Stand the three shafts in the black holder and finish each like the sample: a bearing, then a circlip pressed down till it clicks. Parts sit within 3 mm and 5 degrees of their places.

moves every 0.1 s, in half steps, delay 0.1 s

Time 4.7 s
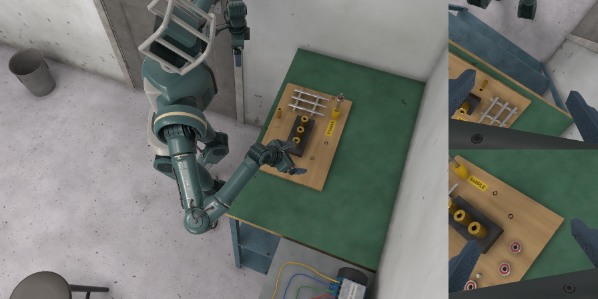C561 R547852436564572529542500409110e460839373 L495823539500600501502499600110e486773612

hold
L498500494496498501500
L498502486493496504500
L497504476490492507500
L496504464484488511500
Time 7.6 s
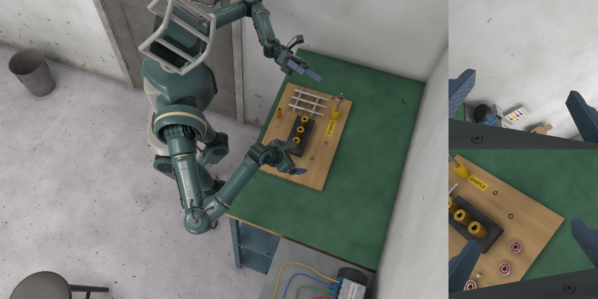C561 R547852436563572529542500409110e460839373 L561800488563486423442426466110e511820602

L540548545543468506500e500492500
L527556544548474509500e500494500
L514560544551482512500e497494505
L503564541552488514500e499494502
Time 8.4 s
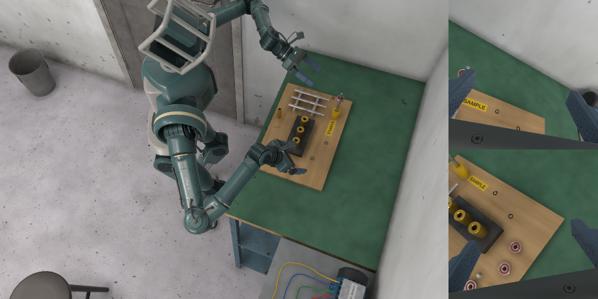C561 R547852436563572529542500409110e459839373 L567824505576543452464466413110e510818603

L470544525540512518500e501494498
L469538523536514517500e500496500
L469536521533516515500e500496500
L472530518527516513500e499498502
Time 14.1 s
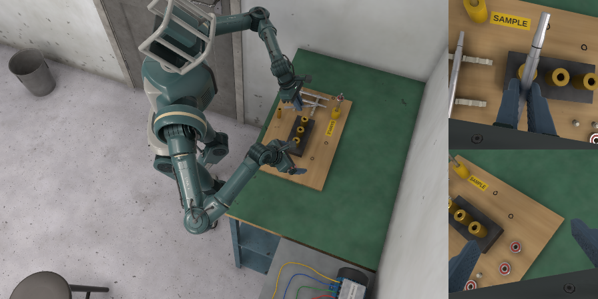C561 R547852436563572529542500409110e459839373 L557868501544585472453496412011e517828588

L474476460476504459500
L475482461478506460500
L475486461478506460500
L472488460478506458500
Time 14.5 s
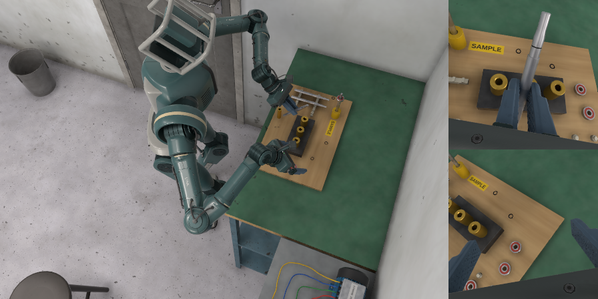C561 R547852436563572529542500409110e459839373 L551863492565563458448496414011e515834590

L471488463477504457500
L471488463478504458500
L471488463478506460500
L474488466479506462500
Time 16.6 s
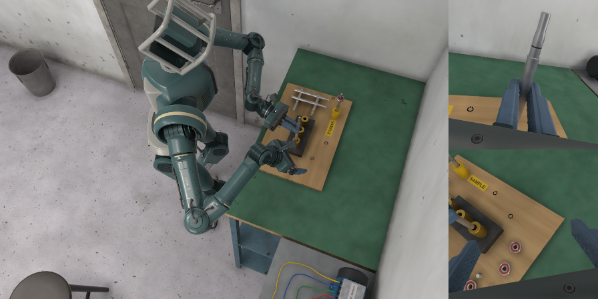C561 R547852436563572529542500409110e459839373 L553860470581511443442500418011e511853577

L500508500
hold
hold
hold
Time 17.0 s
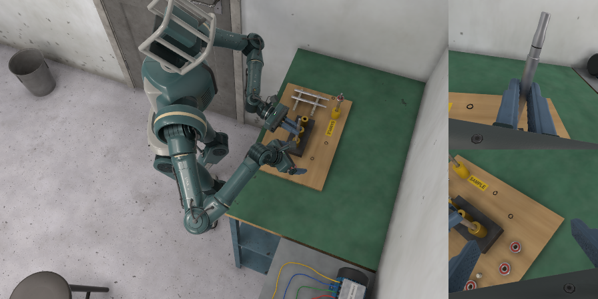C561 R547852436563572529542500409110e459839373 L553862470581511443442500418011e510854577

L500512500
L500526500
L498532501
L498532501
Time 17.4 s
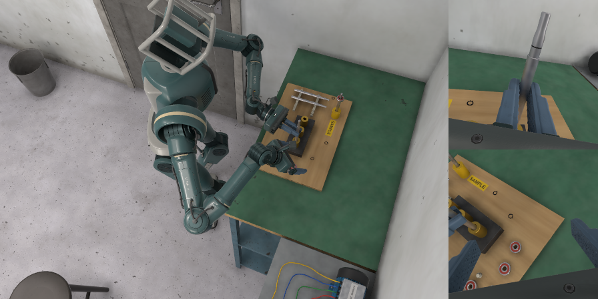C561 R547852436563572529542500409110e459839373 L553866470581511443442500418011e509855577

L500530500
L500526500
L498514501
hold
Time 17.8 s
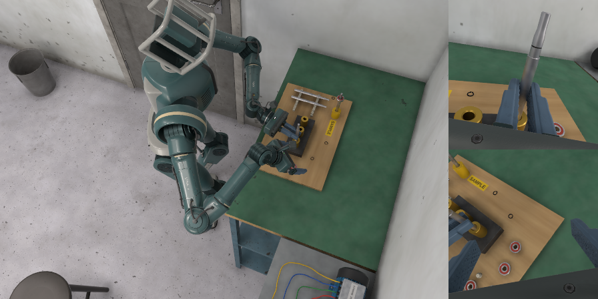C561 R547852436563572529542500409110e459839373 L553871470581511443442500418011e507858576

hold
L500500500500500500500
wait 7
L500500500500500500521
hold
hold
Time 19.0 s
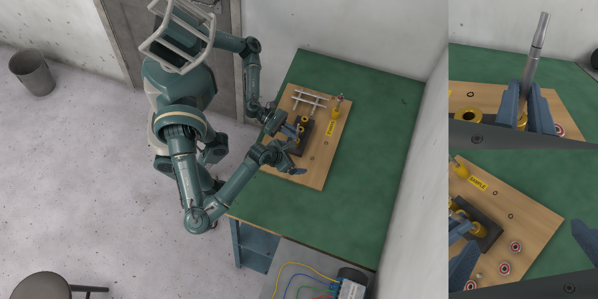C561 R547852436563572529542500409110e459839373 L553871470581510443442500418016e507859576

hold
hold
hold
L497500503
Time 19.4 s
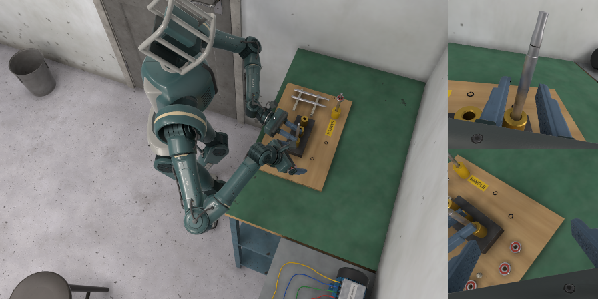C561 R547852436563572529542500409110e459839373 L553871470581510443442500418032e507859576

L479496514
L466494528503500503500
L473496543508498512500
L490500553513498525500
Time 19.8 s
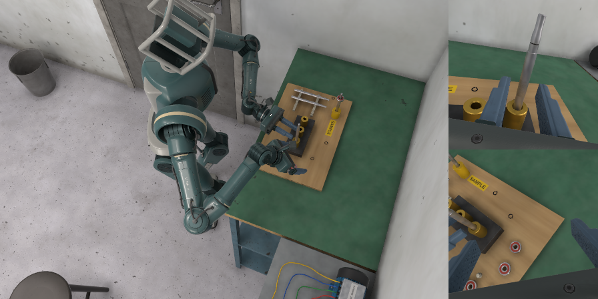C561 R547852436563572529542500409110e459839373 L548870475581513443442500418032e506859580

L516504556519496536500
L535510557525494543500
L541514557526494547500
L539514558526494547500
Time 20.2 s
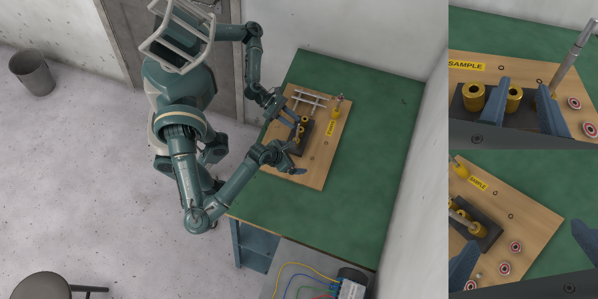C561 R547852436563572529542500409110e459839373 L552872487575543450446497416032e509848588

L537516558526494547500
L535518559526494549500
L533518559526494549500
L533518559526494549500
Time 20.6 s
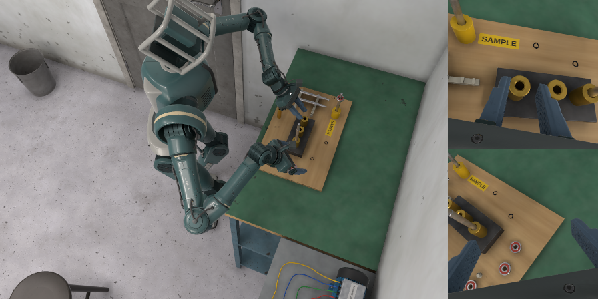C561 R547852436563572529542500409110e459839373 L561875499557574464451496413032e514833592

L531518560524494549500
L531516558524494549500
L529514558526494549500
L529512558526494547500
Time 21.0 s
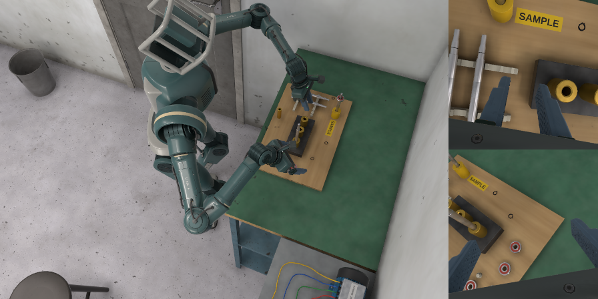C561 R547852436563572529542500409110e459839373 L568879512527595483456496410032e517824589

L528512556525496545500
L527510553522496542500
L520506540517496531500
L514504527512496520500
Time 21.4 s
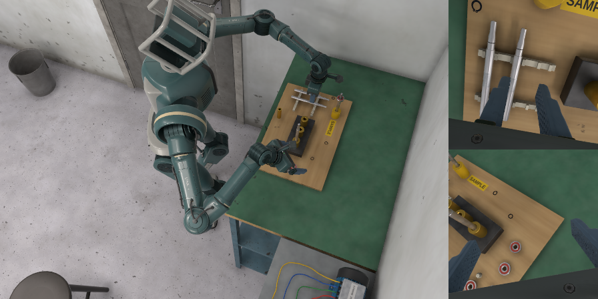C561 R547852436563572529542500409110e459839373 L574881524496600500460498408032e522822577

L508502514507498509500
hold
hold
L499504502
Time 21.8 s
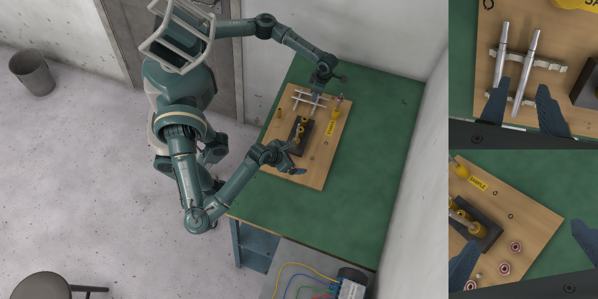C561 R547852436563572529542500409110e459839373 L575881526490599504461499408032e523821571

L487520504
L476538505
L474550505
L479554506e496520514
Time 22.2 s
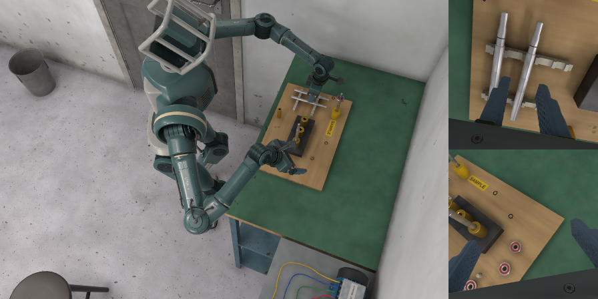C561 R547852436563572529542500409110e459839373 L572887527490599504461500408032e522824574

L487546504
L494532502
L500518500
hold
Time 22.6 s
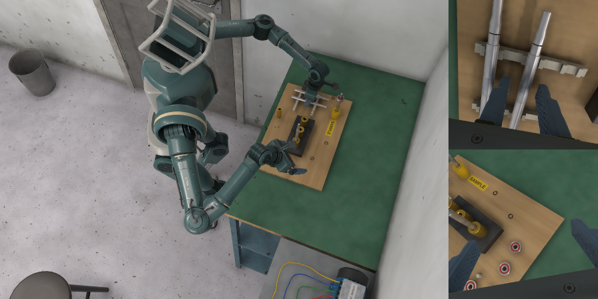C561 R547852436563572529542500409110e459839373 L570895528490599504461500408032e521827576

hold
hold
L500498500500500500468
hold
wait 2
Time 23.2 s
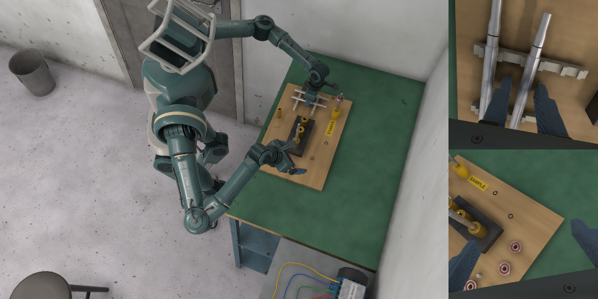C561 R547852436563572529542500409110e459839373 L570896528490599504461500408023e521828576

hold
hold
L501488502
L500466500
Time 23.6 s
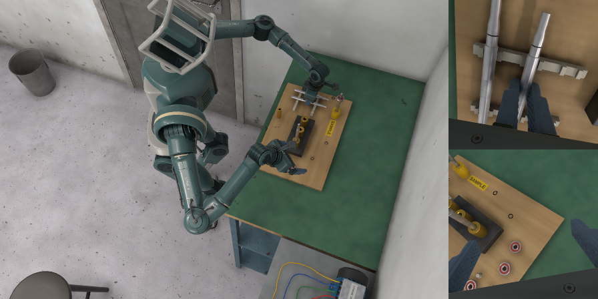C561 R547852436563572529542500409110e459839373 L570896527490599504461499408011e521828576

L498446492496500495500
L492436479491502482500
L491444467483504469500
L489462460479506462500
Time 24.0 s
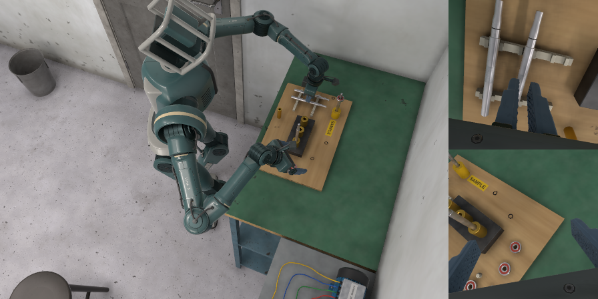C561 R547852436563572529542500409110e459839373 L569886526497600501460499408010e521824580

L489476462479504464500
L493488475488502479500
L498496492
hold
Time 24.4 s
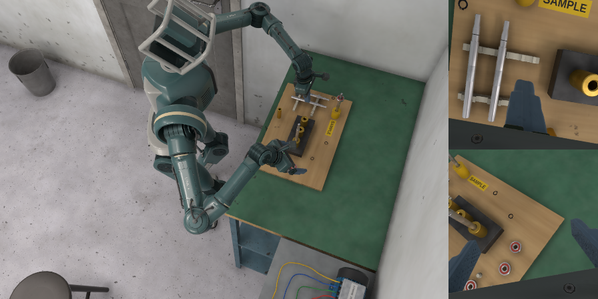C561 R547852436563572529542500409110e459839373 L567879518520597488457497410000e517823589

hold
L509502510505498509532
L520506519512498520500
L532508526517498531500
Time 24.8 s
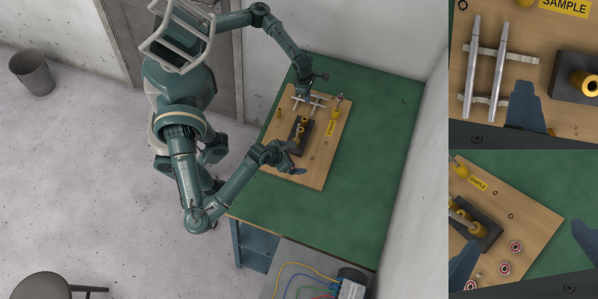C561 R547852436563572529542500409110e459839373 L568880519518598489458497409002e518823588

L533508530521496536500
L526504526517496531500
L518502518510498520500
L510502512505498509500
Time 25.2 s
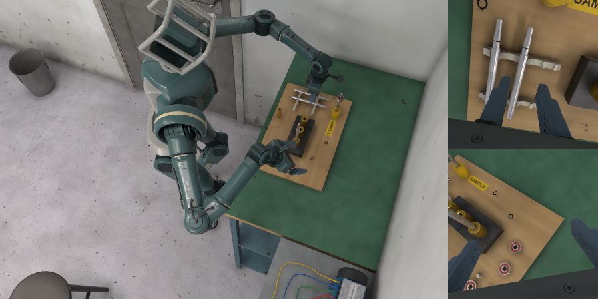C561 R547852436563572529542500409110e459839373 L574881525495600502460499408032e522821575

hold
L502500499502500499500
hold
L500500500
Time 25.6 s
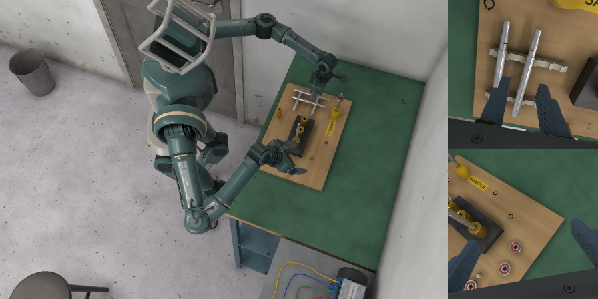C561 R547852436563572529542500409110e459839373 L575881526490599504461500408032e523821571

L499504502
L487518504
L474538505
L473552506
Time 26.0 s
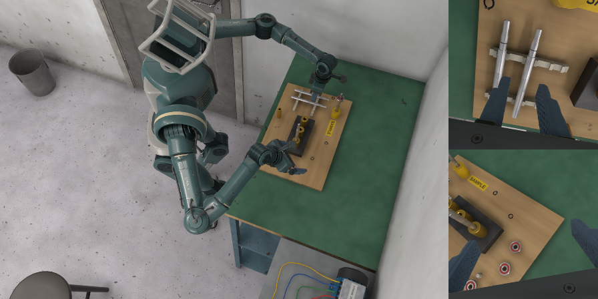C561 R547852436563572529542500409110e459839373 L574883526491599504461500408032e523822572

L478554504
L486546502
L494532502
L500516500
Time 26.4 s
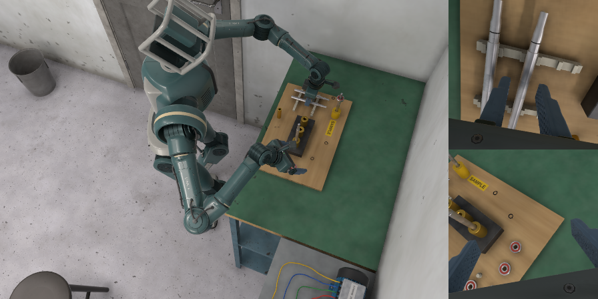C561 R547852436563572529542500409110e459839373 L569893527490599504461500408032e521828576

L502506499
hold
hold
L498502501
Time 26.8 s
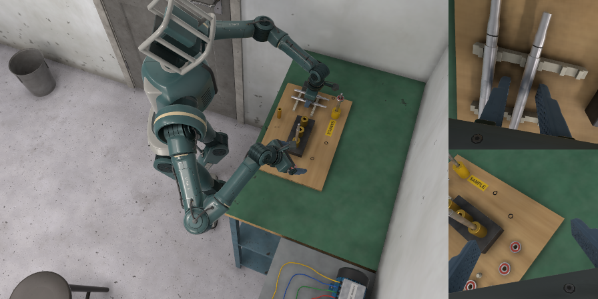C561 R547852436563572529542500409110e459839373 L570896527491599504461500408032e521829576

L498504501
L500504500
hold
hold
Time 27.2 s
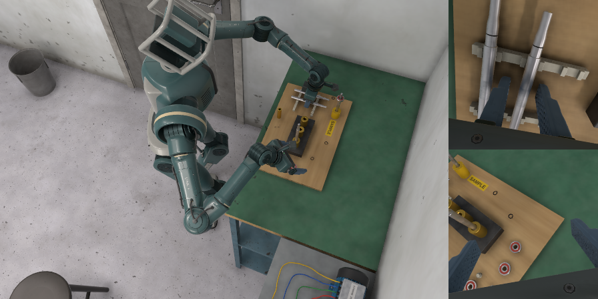C561 R547852436563572529542500409110e459839373 L570896527490599504461500408032e521829576

hold
L500500500500500500468
hold
hold
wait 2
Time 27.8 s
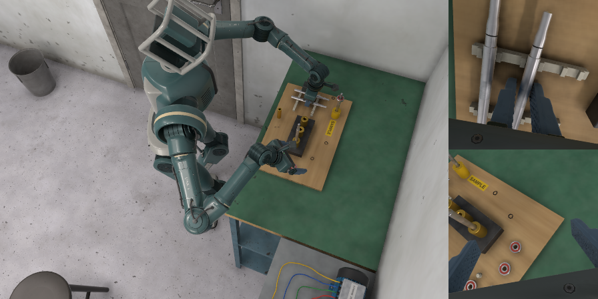C561 R547852436563572529542500409110e459839373 L570896527490599504461500408013e521829575

hold
L500488500
L500464500e502476508
L498444492496502493500
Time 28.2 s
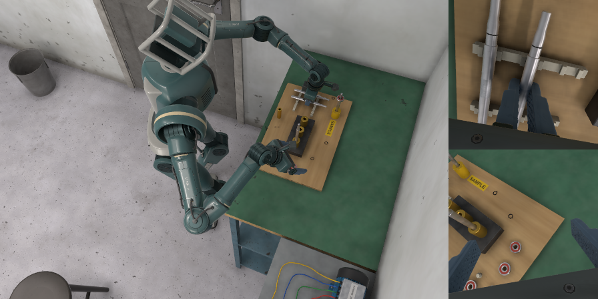C561 R547852436563572529542500409110e459839373 L569895527490599504461500408011e521829576

L495436481491502482500
L491444467484504471500
L490458459479504462500
L487470456478504458500
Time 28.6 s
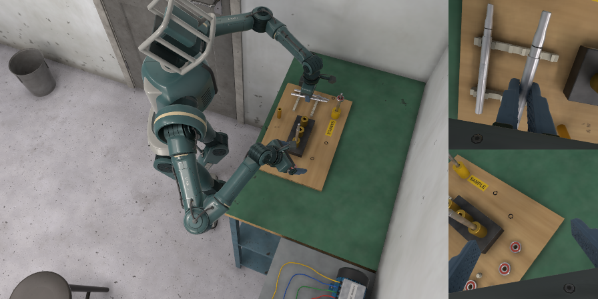C561 R547852436563572529542500409110e459839373 L568882522507600495459499409011e520823583

L486474456475506457500
L485472454475506457500
L485470454475506457500
L487468454476506459500
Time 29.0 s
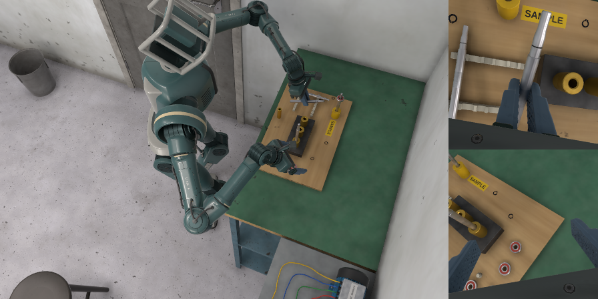C561 R547852436563572529542500409110e459839373 L565876513537590477454497411011e516824593

L485470454476506459500
L483468455477504457500
L484466457477504457500
L484464457477506457500
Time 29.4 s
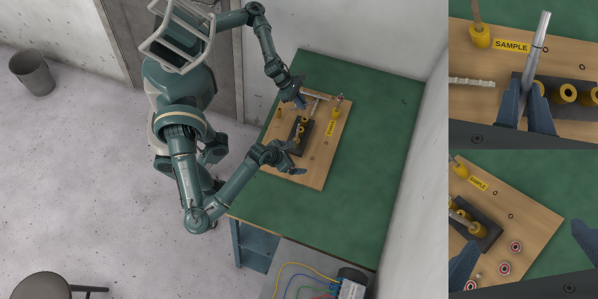C561 R547852436563572529542500409110e459839373 L561869503562569461450496414011e512829597

L484464457475506457500
L481464455475506457500
L479462456477506457500
L482464459478504458500
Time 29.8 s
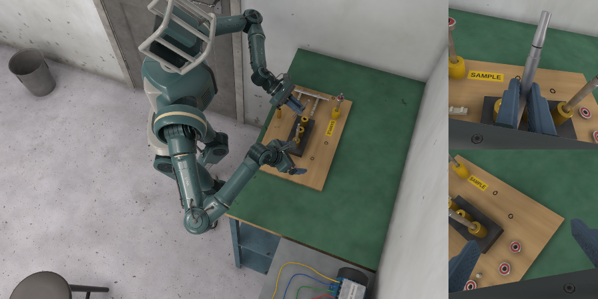C561 R547852436563572529542500409110e459839373 L557862493576539448445497416011e509839597

L485470463479504462500
L497482466486504471500
L512500470491502482500
L521514478
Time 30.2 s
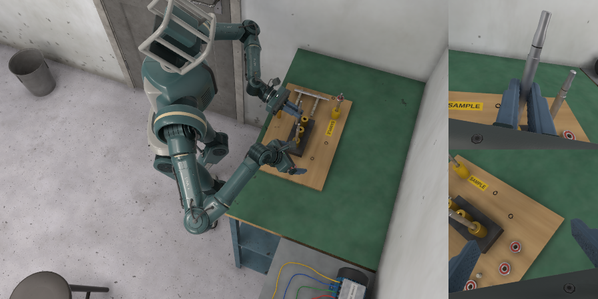C561 R547852436563572529542500409110e459839373 L555857485581512443442500418011e506850592

L517520487499500498500
L509520493
L503516497
L500512500
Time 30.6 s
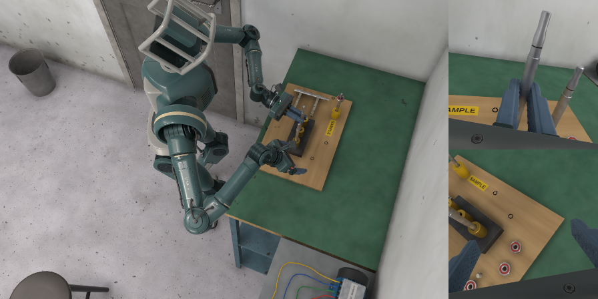C561 R547852436563572529542500409110e459839373 L558861483581510443442500418011e506853589

hold
hold
L500514500
L500528500
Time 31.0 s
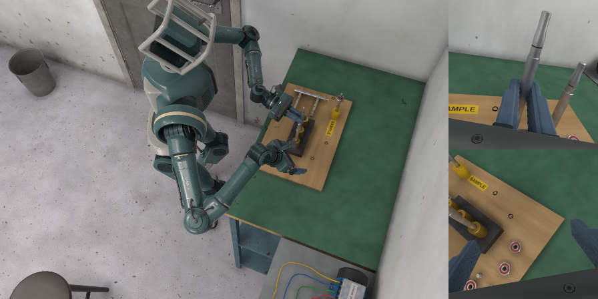C561 R547852436563572529542500409110e459839373 L558862483581510443442500418011e506854589

L500532500
L500530500
L500528500
L498524501
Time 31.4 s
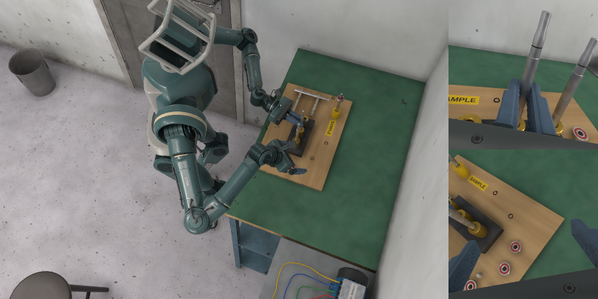C561 R547852436563572529542500409110e459839373 L558869483581511443443500418011e504857588

L498514501
L498506501
hold
hold
L500500500500500500500
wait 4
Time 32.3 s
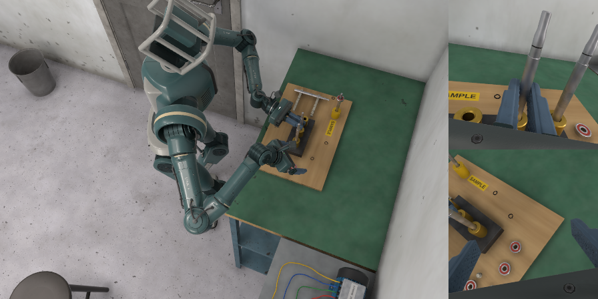C561 R547852436563572529542500409110e459839373 L558871483581510443443500418011e502859588

hold
hold
hold
L500500500500500500521
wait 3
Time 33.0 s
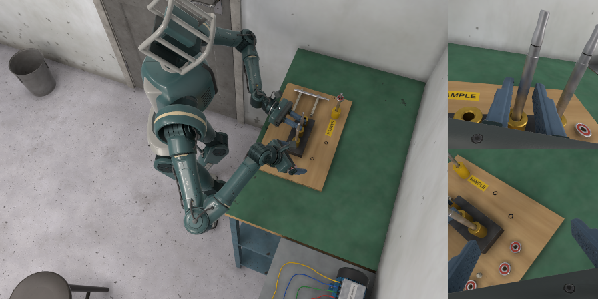C561 R547852436563572529542500409110e459839373 L558871483581510443443500418029e502859588

L497498503
L479496514
L466494528501500504500
L473496543508498512500
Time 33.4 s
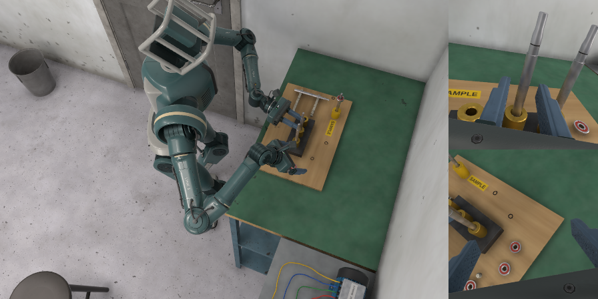C561 R547852436563572529542500409110e459839373 L555871485581510443443500418032e502859589

L489502551513496523500
L513510552521496536500
L531518551525496543500
L538520552526496547500
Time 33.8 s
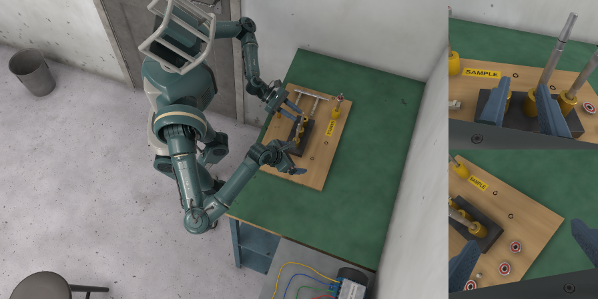C561 R547852436563572529542500409110e459839373 L555872496578533447445498417032e502851598

L538520554526494549500
L536518554526494549500
L535518557526494549500
L533516557526492549500
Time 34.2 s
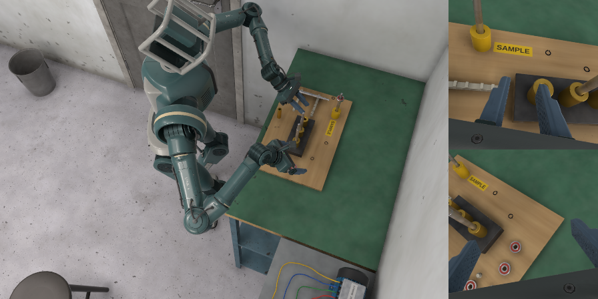C561 R547852436563572529542500409110e459839373 L564876507563567460449497414032e509833601

L530516554526494549500
L528516554524494549500
L528512554524494547500
L528510554526494547500
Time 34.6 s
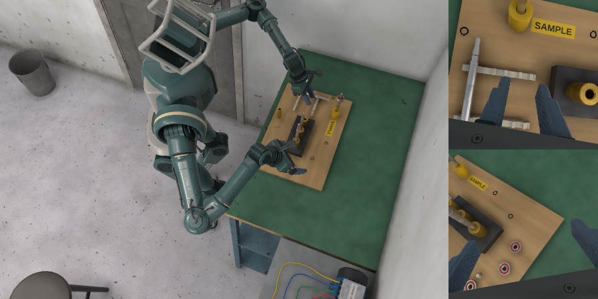C561 R547852436563572529542500409110e459839373 L571879520536591478455496411032e514822597

L527510553526494547500
L527510551523494545500
L526508549522496542500
L519504538518496532500
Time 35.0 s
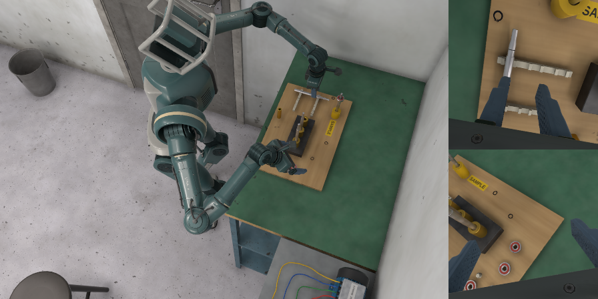C561 R547852436563572529542500409110e459839373 L577881531504600496459498409032e519819585

L511502526512496521500
L506502515507498509500
hold
hold
